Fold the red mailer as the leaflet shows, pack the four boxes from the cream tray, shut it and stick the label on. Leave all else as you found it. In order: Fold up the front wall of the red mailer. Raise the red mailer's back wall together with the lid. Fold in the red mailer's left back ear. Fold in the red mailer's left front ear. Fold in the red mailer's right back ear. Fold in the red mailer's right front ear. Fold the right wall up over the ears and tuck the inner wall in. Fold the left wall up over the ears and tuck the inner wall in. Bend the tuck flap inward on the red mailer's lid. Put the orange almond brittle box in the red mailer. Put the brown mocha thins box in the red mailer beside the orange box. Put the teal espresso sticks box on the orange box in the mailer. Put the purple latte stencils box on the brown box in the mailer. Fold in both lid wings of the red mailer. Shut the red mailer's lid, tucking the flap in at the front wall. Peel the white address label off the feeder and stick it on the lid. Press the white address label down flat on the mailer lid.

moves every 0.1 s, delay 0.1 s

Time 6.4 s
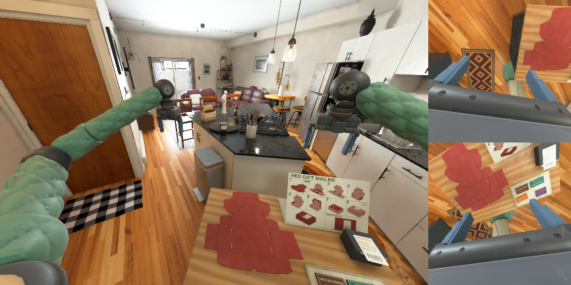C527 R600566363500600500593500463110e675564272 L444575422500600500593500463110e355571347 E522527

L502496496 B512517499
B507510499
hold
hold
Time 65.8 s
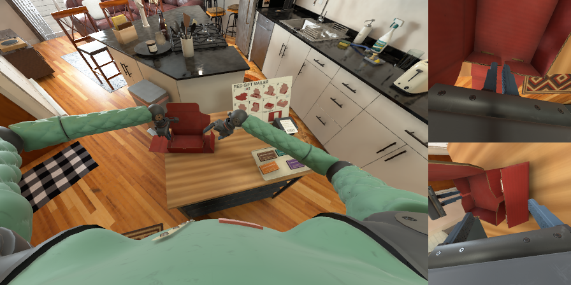C555 R496671383435575509576565505105e634640306 L429681387506600502497502400011e334587308 E497554

R499509500499500501500
hold
R500499499
hold
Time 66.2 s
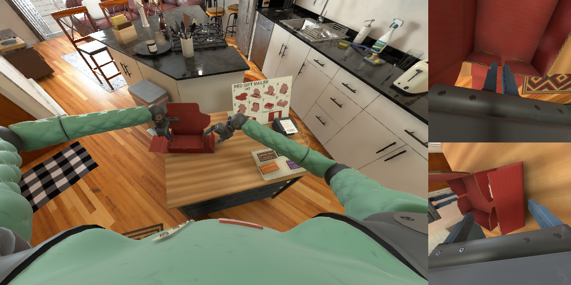C555 R495677384433574507574567503105e633642305 L429681387506600502497502400011e334587308 E497554

hold
hold
R499499500
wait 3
R494509498498501489500
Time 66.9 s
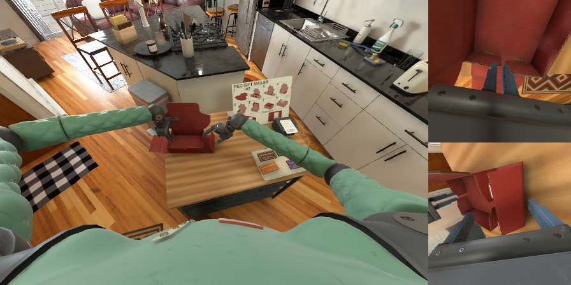C555 R495677384433574507574567503105e633642305 L429681387506600502497502400011e334587308 E497554

R489518497497502479500
R485520498497502476500
R487519499497502479500
R489516499498502484500
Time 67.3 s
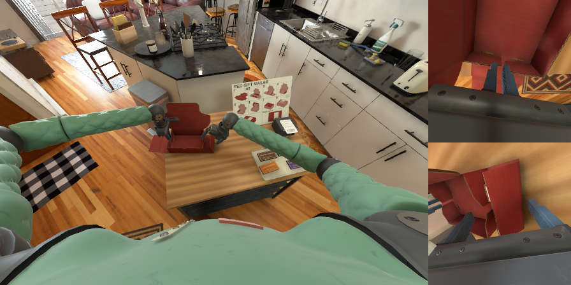C555 R492683383451587505587549500105e625641313 L429681387506600502497502400011e334587308 E497554

R492512499500501490500
R494507499500500495500
R495502499
R495499500
